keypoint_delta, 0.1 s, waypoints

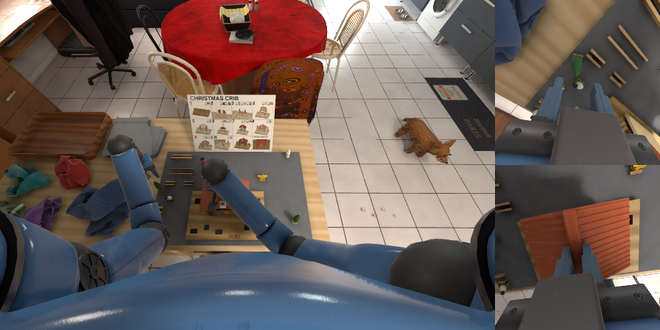R -93 716 306, 0 98 17, 100 0 0, 17. L -413 753 378, 0 100 0, 86 0 52, 43. Base. Head 0 60. Camera 910, 0 87 50, 100 0 0

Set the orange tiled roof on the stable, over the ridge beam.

R500504499495501500505501501 L501500499500500500499500502 B500500500 E499500
